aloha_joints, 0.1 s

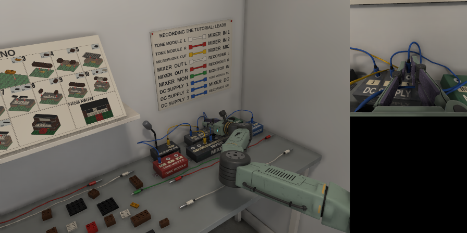R joints -11 88 100 80 -6 -61 84, 983 -315 89, 98 -12 -18, -12 -99 -1, 12. Torso joints 578. Base. Camera 226 595 706, 66 -61 -43, -70 -71 -8
[-0.188, 1.540, 1.754, 1.396, -0.103, -1.068, 1.462, 0.10, 0.578, 0.000, 0.000, 0.000]

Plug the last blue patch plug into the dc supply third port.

[-0.188, 1.534, 1.755, 1.395, -0.093, -1.067, 1.453, 0.06, 0.578, 0.000, 0.000, 0.000]
